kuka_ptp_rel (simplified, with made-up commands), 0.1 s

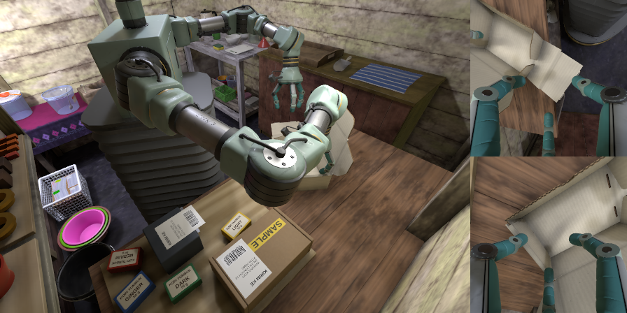R joints 74 51 -81 105 114 -103 61, 478 -259 906, 0 8 -100, 91 41 3, 76, tips 0 -46 146, 39 23 147, -40 23 146. L joints 90 27 -96 94 122 -78 49, 508 31 957, -4 -35 -94, -80 57 -17, 84, tips 0 50 147, 43 -25 147, -43 -25 147. Torso joints 395. Base. Camera 203 -729 1435, 6 73 -68, 99 -15 -6

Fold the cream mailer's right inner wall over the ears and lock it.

R: PTP_REL {A1 -0.36, A2 -0.17, A3 0.04, A4 -0.33, A5 -0.38, A6 0.27, A7 -0.30}
R: GRIP(76.3)
L: PTP_REL {A1 -0.02, A2 -0.06, A3 0.01, A4 -0.15, A5 0.06, A6 -0.04, A7 -0.08}
L: GRIP(84.4)
